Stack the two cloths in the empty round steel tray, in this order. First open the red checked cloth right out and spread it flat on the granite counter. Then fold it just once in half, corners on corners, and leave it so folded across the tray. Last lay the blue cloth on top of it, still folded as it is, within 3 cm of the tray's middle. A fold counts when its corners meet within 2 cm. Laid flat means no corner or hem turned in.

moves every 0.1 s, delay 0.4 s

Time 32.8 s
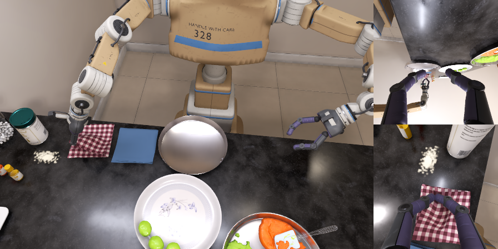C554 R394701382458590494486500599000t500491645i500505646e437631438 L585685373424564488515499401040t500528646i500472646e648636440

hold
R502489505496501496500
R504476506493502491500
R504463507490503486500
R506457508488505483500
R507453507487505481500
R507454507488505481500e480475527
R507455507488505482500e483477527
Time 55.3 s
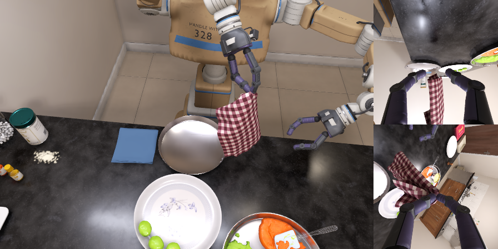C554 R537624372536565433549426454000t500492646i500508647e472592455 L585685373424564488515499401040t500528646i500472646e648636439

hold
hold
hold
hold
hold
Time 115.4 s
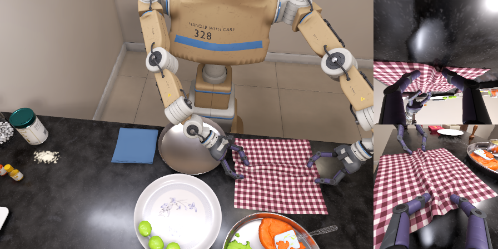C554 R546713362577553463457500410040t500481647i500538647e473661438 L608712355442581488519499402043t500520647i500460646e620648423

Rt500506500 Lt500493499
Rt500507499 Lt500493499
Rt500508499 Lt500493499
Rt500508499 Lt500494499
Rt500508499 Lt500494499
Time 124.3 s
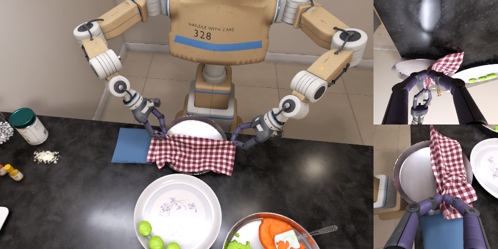C554 R476699391558579482472499404000t500506643i500522645e412644451 L538699377437578494508499400000t500493642i500478645e619631423

R503505516 L502505516
R502503510 L502503510
R501501505 L501501505
hold
hold
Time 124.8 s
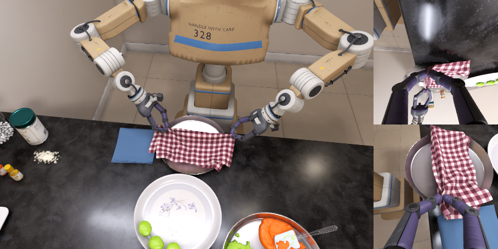C554 R477704402559579482472499404000t500505643i500522645e405650458 L539704388437577494508499400000t500493643i500478646e626635426

hold
hold
R501498500 L501499501
R502497499 L502499501
hold
R502498500 L501499501
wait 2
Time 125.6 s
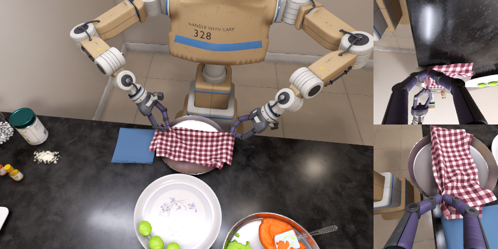C554 R477705403559579483472500404000t500505643i500522645e405651459 L539705389437578494508499400000t500493643i500478646e628636426

hold
Rt500503498i500489497 Lt500499498i500511496
Rt500489501i500495499 Lt500512502i500506499
Rt500475503i500501501 Lt500522503i500499501
Rt500472503i500506502 Lt500525503i500495501
Lt500521502i500494502
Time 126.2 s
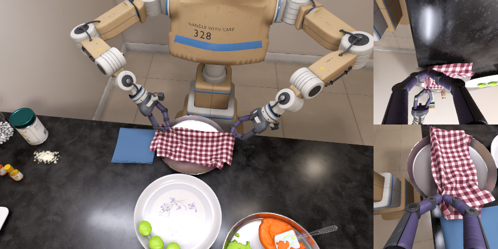C554 R478705403559579483472500404000t500505643i500521645e405651459 L540705389437578494508499400000t500493642i500478645e628636426

Ri500504501
hold
hold
hold
hold
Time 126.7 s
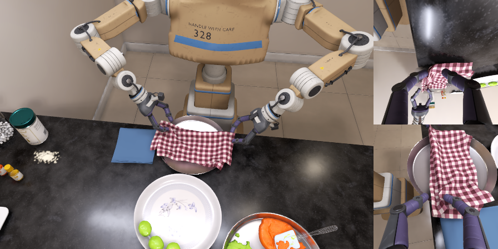C554 R478705403559579483472500404032t500476646i500524647e405651459 L540705389437578494508499400030t500523646i500476647e628636426

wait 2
R498497503 L503497502
R495495504 L507494503
R492488505 L510488503
R490480505e495487503 L511480503
R490472502e497483501 L509472499
R490467496500499501500e502479494 L505467495
R495471485501494505500e518473478 L495471489501503498500
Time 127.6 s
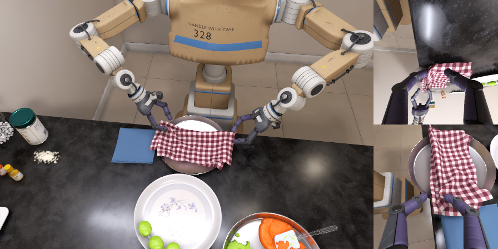C554 R476704403559579483472500404033t500475646i500525647e404651459 L542704390437578494508499400034t500526646i500475647e629635427

R502481472502486510500e541460460 L482481483502507494500
R509491463503483512500e561453452 L471491479501508493500
R512498462502485510500e571460457 L466498479500506493500
R516502466500488506500e576473466 L466502482499504495500
R518506468499490504500e581489471 L466505484499503496500
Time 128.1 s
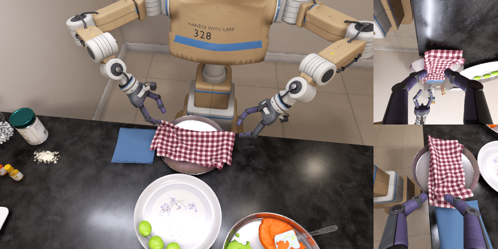C554 R472690400556582487478499402034t500475646i500525647e405641458 L543690387438579497505500400034t500526646i500475647e629628428

R518505470498492504500e580504478 L469506485499502497500
R516503475497493503500e562517488 L475506487498502497500
R512501485498494502500e538519494 L482503492
R506500496 L491500498
hold
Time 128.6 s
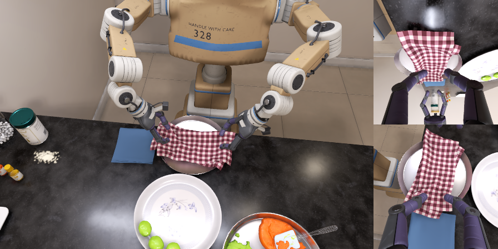C554 R479692381547588503503502400034t500475646i500525647e441624438 L525691375447585504495502400034t500526646i500475647e597623422

R501500503
hold
hold
hold
R500499505500500501500 L502499504
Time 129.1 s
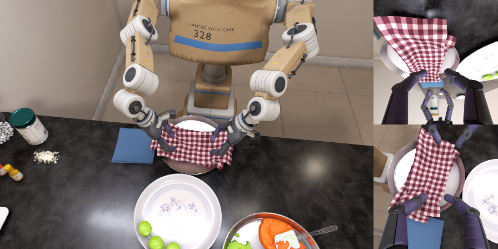C554 R483692375545589504509500400034t500475646i500525647e458629435 L519692372449586503493500400034t500526646i500475647e581626423

hold
R501499505
L501499503
hold
R500500503t500502500i500499500 L501500503t500496500i500504500
R501507504t500506498i500491497 L500508502t500494498i500509497
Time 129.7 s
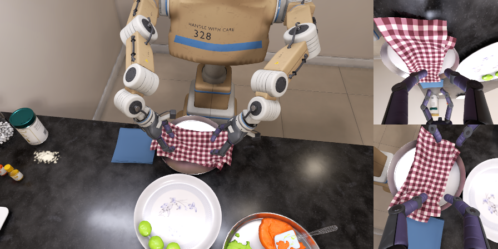C554 R483692375544590504509500400034t500475646i500525647e458628435 L519693372449586503494500400034t500526646i500475647e582626423

R501517505499500502500t500504500i500496500 L499517502t500496500i500504500
R501526506499500504500t500507498i500489497 L498526502500500499500t500493498i500510497
R501530506500500504500t500499501i500501501 L498531501t500501501i500499501
R501529506500500503500t500498501 L498530502t500502501i500497501
R501524505 L500524502
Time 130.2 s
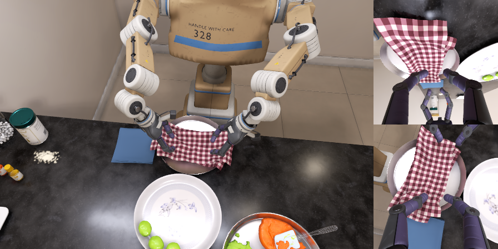C554 R483694375544590504509500400029t500477646i500523646e458629435 L519694372449586503494500400027t500522646i500479646e582627423

R501516504 L501516502
R500509503499501501500 L501509503
R500503503
hold
hold
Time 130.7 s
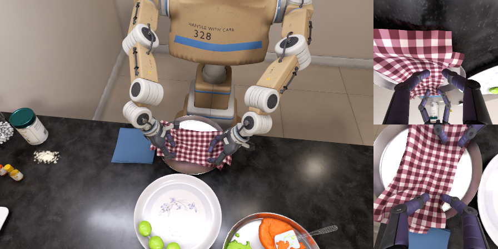C554 R483709376540592504509500400024t500479646i500520646e459636434 L518709371450586504493500400024t500521646i500480646e579637423

Ri500501501
hold
L501501503
hold
Ri500502501
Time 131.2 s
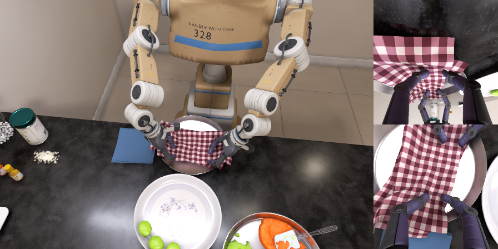C554 R483711376539592503509500400025t500479646i500520646e459638434 L518711371449586503494500400025t500521646i500480647e578638423

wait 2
Rt500505500i500496501 Lt500495500i500505500
hold
Rt500505500i500495500 Lt500495500i500505500
Rt500505500i500495500 Lt500495500i500505500
Rt500505500i500495500 Lt500495500i500505500
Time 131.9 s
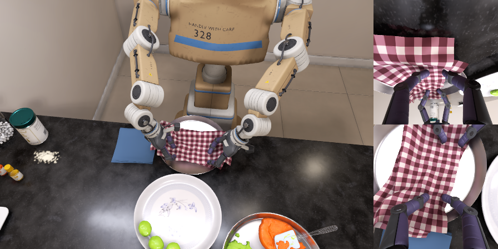C554 R483711376539592503509500400025t500479646i500520646e459638434 L518711371449586503494500400025t500521646i500479647e578639423

Rt500505500i500496500 Lt500495500i500505500
Rt500505500i500495500 Lt500495500i500505500
Rt500505500i500496500 Lt500495500i500505500
Rt500506500i500495500 Lt500495500i500505500
Rt500507499i500494500 Lt500499499i500506499
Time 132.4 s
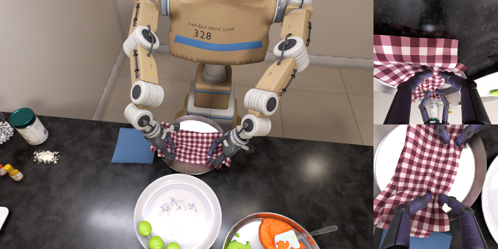C554 R483711376539592503509500400011t500485646i500513646e459638434 L518711371449586503494500400011t500514646i500486647e578639423

Rt500508499i500498500 Lt500489495i500516493
Rt500513494i500484492 Lt500478489i500530483
R501503503t500523488i500470483 Lt500471483i500538474
Rt500530482i500460473 Lt500474484i500535476
Rt500527484i500464476 L501501503t500474485
Li500535477
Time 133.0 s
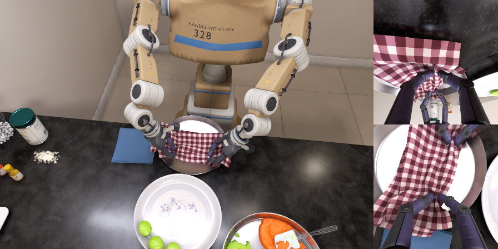C554 R483711377539592503509500400006t500489648i500511648e459638434 L518711371449586503494500400004t500511646i500490647e578639423

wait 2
R500497504 L501496504
R500492505 L501491504
R500485506t500524486i500467479 L501484504t500476487i500532480
R500480508t500519490i500474486 L502481505t500482491i500524487
R500482508t500513494i500482492 L502482506t500488494i500517492
R499486507 L502486505
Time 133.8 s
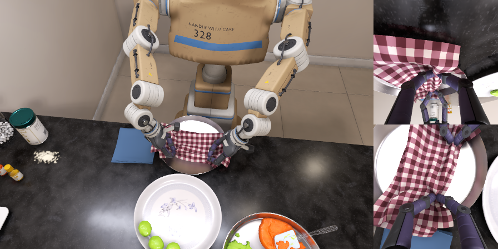C554 R483711377539592503509500400000t500492646i500507646e458637434 L518711371449586503494500400000t500509646i500493645e578638423

R500492506 Lt500487494
L501497503
hold
hold
hold
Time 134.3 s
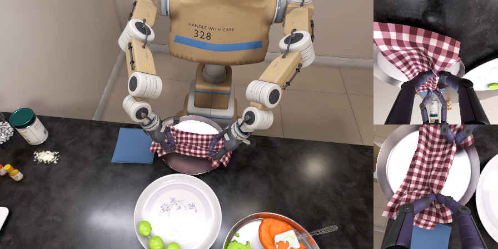C554 R483703378539592503509500400000t500491646i500507646e455631435 L518703372449586503494500400000t500509646i500493646e581633422

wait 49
R501500503 L502503502
R502502503 L502509501
R503504502 L502514500
R503504502 L501515500
R503504502 L502514500
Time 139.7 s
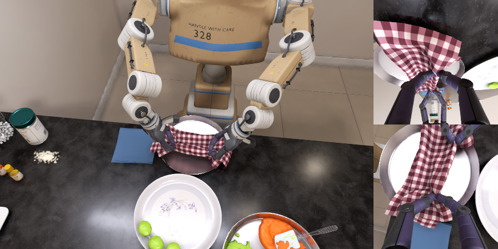C554 R483703378539592503509500400000t500491646i500507646e455631435 L518703372449586503494500400000t500509646i500492646e581632422

R502503503 L502510500
L501505502
L501501503499500500500
R501499503 Lt500485493i500521490
Lt500482491i500524487
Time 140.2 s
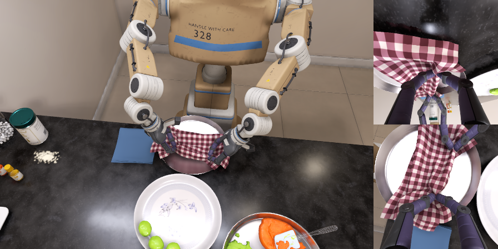C554 R484705378539592503509500400000t500491646i500507646e457633435 L518710371449586504494500400000t500509646i500492646e578638423

Lt500480489i500527484
Lt500477488i500531481
Lt500477487i500532480
Lt500485491i500522487
Lt500501498i500502497
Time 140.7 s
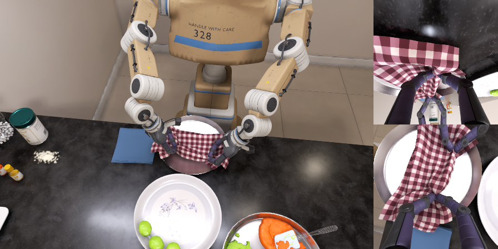C554 R484706378539592503509500400000t500491646i500507646e457633435 L518711370449586503493499400000t500509646i500492646e578639423

Lt500512500i500487500
Lt500514501i500484502
Lt500515502i500484502
Lt500512502i500491502
Lt500508501i500493501
Lt500504501i500497501
Lt500496499i500505499
Lt500490498i500512497
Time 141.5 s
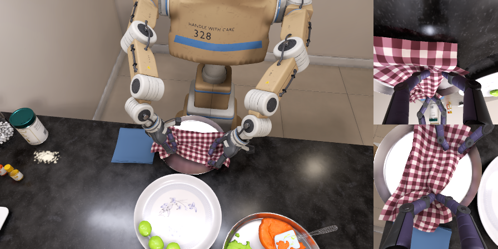C554 R484706378539592503509500400000t500491646i500507646e457633435 L518711371449586503493499400025t500522645i500480646e578639423

Lt500485495i500519493
Lt500490498i500513496
Lt500500501i500499501
Lt500504503i500493504
hold
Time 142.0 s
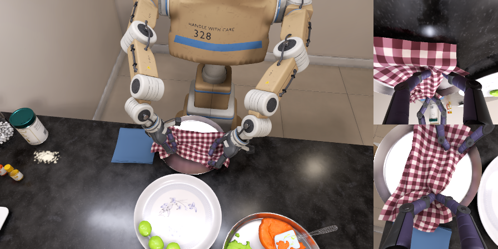C554 R484706378539592503509500400000t500491646i500507646e457633435 L518712370449586503493499400016t500519644i500486644e578639423

Lt500503502i500496502
hold
L501498502i500498501
L501494502
L502488503
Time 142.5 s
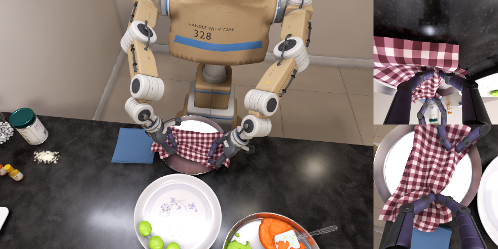C554 R484706378539592503509500400000t500491646i500507646e457633435 L518712371449586503493500400010t500514644i500487645e578639423

R499496505 L504479503t500506501i500493501
R497493506500502500500 L507474503t500507501i500492501
R496491506500503500500 L510471502
R495491506500504500500 L512471502t500502500
R493492508500505500500 L511475502i500499500
R492494509501506500500 L509483503
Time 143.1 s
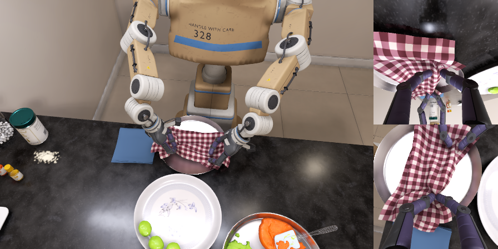C554 R484705378539592503509500400000t500491646i500507646e457633435 L518707370450586503493500400016t500517646i500484646e579636423

R491495509501506500500 L505490503
R491496509500506500500
R491497508500506500500
R493497507500505500500e484499504
Re493497502
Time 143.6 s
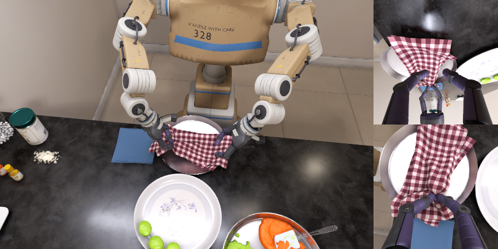C554 R480702379539592500500500400000t500491646i500507646e449630436 L523694370449586503494499400028t500522646i500478647e584627423

L502499503
R501499503
hold
hold
hold
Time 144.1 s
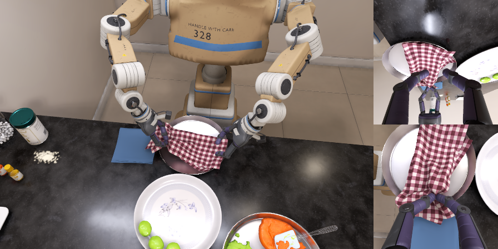C554 R476701381539592497492500400000t500491646i500507646e439629438 L523694370450586503493500400028t500522646i500478647e584626423

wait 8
R496497506 L498500504t500502500i500498500
R490496509 L494500506500501501500
R484495512 L490500509500501502500
R481495513e481495508 L488501510500501502500
R481495514 L487501509501501502500
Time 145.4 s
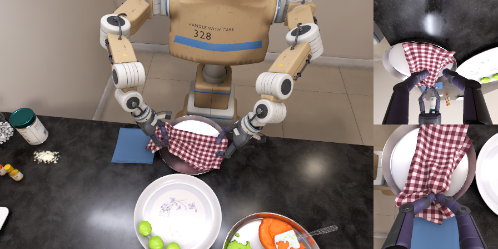C554 R476701381539592497492500400000t500491646i500507646e439629438 L523694370449586503493500400028t500522646i500478647e584626423

R481494514 L487501509501502503500
R484495512 L489501509
R489496509 L493500507500501501500
R494497506 L497499505
hold
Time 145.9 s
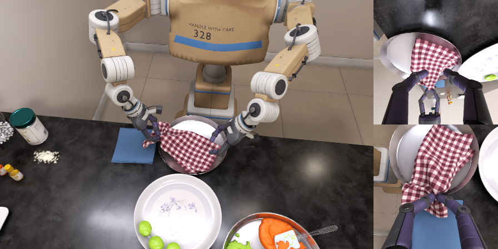C554 R468699386539592496492500400000t500491646i500507646e428627442 L518695373447585505492500400031t500524646i500476647e583628423

hold
hold
hold
hold
R502498501
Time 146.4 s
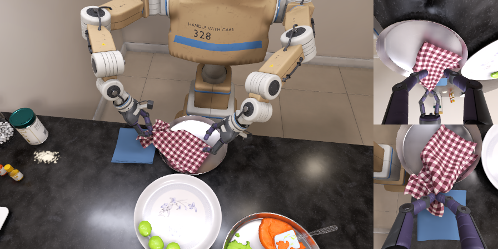C554 R462698389539592497492500400000t500491646i500507646e423627445 L513695375446584506490500401031t500524646i500476647e581629423

hold
R502498501
hold
hold
hold
L498507502500500501500
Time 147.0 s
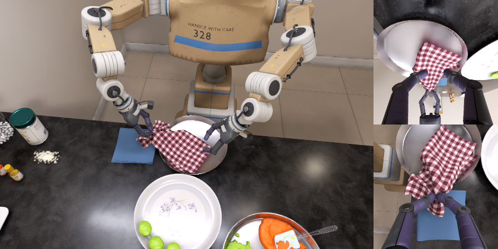C554 R462698389539592497492500400000t500491646i500507646e423626445 L513695375446584506490500401031t500524646i500476647e581629423

L494516502500500502500
L491523503500500503500
L490527502
L493525502499500502500
L496519503
R502498502 L500513503
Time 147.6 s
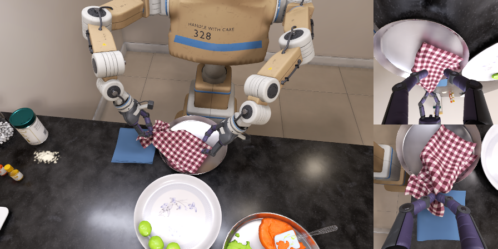C554 R462697389539592497492500400000t500491646i500507646e424626445 L512699375445583506490501401031t500524646i500476647e580631423

L502508502
L502503502
L502501503500499500500
R502500499500497500500 L503501506501496499500
R503501496500495500500 L505501510501493498500
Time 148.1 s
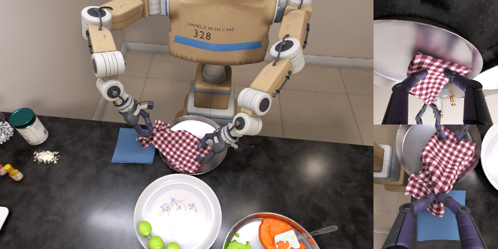C554 R462697389539592497492500400000t500491646i500507646e424626445 L508711375443582506489500401031t500524646i500476647e576640423

R503501494500494500500 L507501513500490497500
R503500494500494500500 L508500516500487496500
R503500494500493500500 L508500518501486495500
R503500495499493500500 L506500517501487496500i500498501
R503501495499494501500 L505500516501487497500
